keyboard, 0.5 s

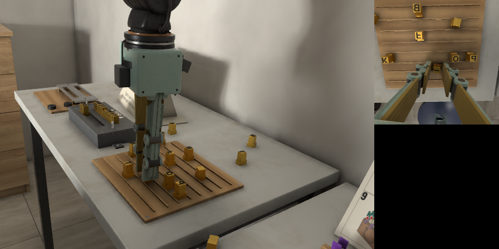R -63 330 608, -1 100 0, 43 0 -90, 28. Camera 369, 2 36 93, 100 -6 0

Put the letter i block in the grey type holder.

> f1 x28
